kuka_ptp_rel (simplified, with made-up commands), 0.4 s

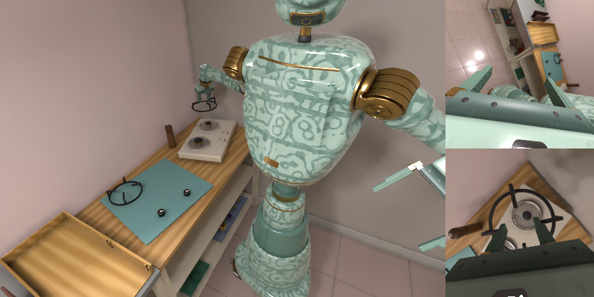R joints -47 19 92 87 73 -101 -125, -171 -723 258, -8 -33 -94, -97 24 0, 55. L joints -35 45 67 139 -108 105 -27, 260 368 463, 53 -52 -67, -31 -85 41, 110. Torso joints 492. Base. Camera 686 335 842, -56 -59 -58, -70 71 -6

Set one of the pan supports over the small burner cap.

R: PTP_REL {A1 6.28, A2 -0.04, A3 -4.62, A4 -14.85, A5 -11.18, A6 18.02, A7 -13.92}
R: GRIP(57.9)
L: PTP_REL {A1 -0.12, A2 -0.20, A3 -0.12, A4 0.01, A5 -0.09, A6 -0.09, A7 -0.19}
SET_torso({t1 1.2})
